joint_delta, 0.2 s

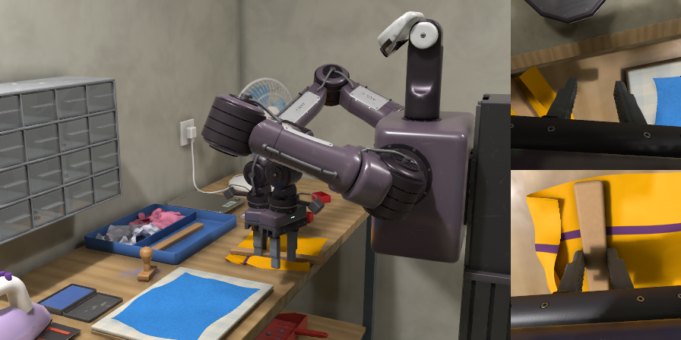R joints 117 19 -123 106 -61 18 -9, 446 -68 838, 0 0 -100, 6 -100 0, 27. L joints 116 28 -106 130 -73 16 171, 333 68 882, 0 0 -100, 35 94 0, 45. Torso joints 621. Base. Camera -99 1254 1405, 38 -89 -24, -92 -39 -1

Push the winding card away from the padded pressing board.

R500501501499499501504515 B500500500
